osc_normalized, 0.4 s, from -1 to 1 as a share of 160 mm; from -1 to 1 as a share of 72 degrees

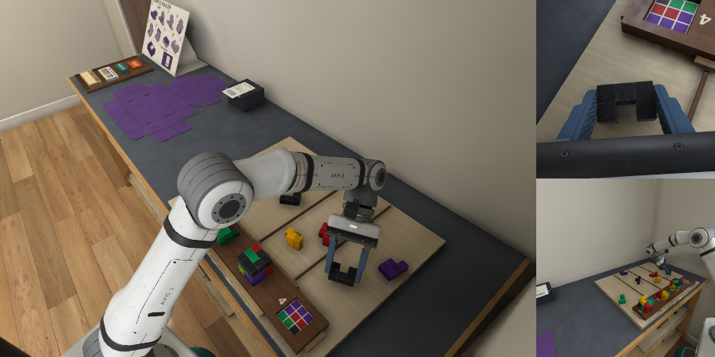R 474 -250 56, -68 -19 -71, -27 96 0, 56. Camera 89 -397 725, 54 49 -69, 62 -78 -6

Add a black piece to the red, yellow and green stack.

[-0.022, 0.098, 0.327, 0.021, -0.057, 0.107, 0.16]
